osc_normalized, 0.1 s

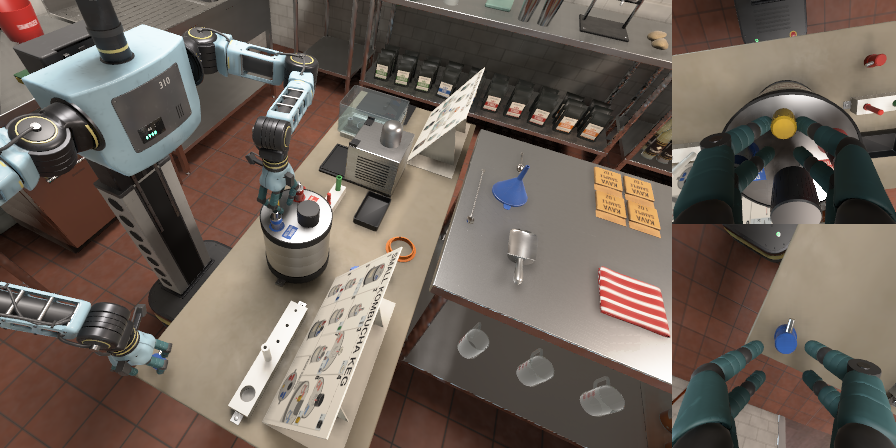R 333 -430 839, 0 0 -100, 88 48 0, 42, tips 19 -29 131, 19 29 131, -19 29 131, -19 -29 131. L 427 20 1008, 0 0 -100, 14 99 0, 22, tips 19 19 131, 19 -20 131, -19 -18 131, -19 18 131. Base. Camera 780 -489 1682, -22 59 -78, 90 42 7

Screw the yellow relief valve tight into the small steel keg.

[0.000, 0.000, 0.000, 0.000, 0.000, 0.000, 0.25, 0.000, 0.000, 0.000, 0.000, 0.000, 0.000, 0.000, 0.000, 0.000, 0.000, 0.000, 0.000, -0.007, -0.020, -0.001, -0.007, 0.002, -0.297, 0.92, 0.000, -0.086, -0.043, 0.000, 0.127, -0.080, 0.000, 0.125, -0.075, 0.000, -0.126, -0.075, 0.000, 0.000, 0.000]
